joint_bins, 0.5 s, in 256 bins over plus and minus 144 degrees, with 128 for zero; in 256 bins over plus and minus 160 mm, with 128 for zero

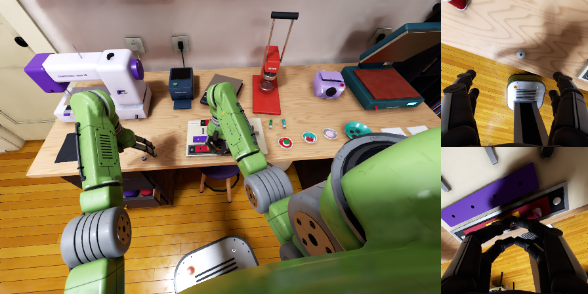R joints 0 -15 83 39 126 147 -106, 483 -173 41, -10 9 -99, -66 -75 0, 9, tips 18 -13 146, 18 12 146, -18 6 144, -18 -7 143. L joints -6 -5 85 31 123 144 -141, 535 146 95, 0 0 -100, 0 -100 0, 126, tips 18 74 147, 18 -74 147, -18 -74 147, -18 74 147. Torso joints 606. Camera 98 -26 680, 51 -21 -84, -37 -93 0

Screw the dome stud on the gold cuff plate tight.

129 131 111 150 129 129 184 0 128 129 128 128 128 128 128 128 128 128 128 128 128 128 128 128 128 128 128 255 128 128 128 128 128 128 128 128 128 128 128 128 128
